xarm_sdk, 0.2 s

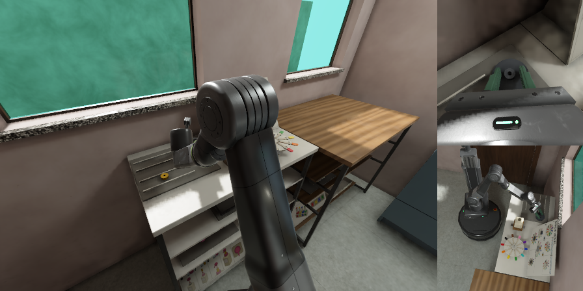R 315 618 34, 55 53 -64, 69 -73 0, 40. Base. Head 42 34. Camera -104 62 496, 62 56 -55, 67 -74 0
arm.set_servo_cartesian([314.7, 617.8, 34.2, -179.7, -49.9, 43.3])
arm.set_gripper_position(307)
base.move(0.0, 0.0, 0.0)
head.move(42.1, 33.6)

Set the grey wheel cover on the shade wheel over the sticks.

arm.set_servo_cartesian([314.0, 618.0, 34.5, -179.7, -49.9, 43.3])
arm.set_gripper_position(0)
base.move(-0.1, 0.0, 0.0)
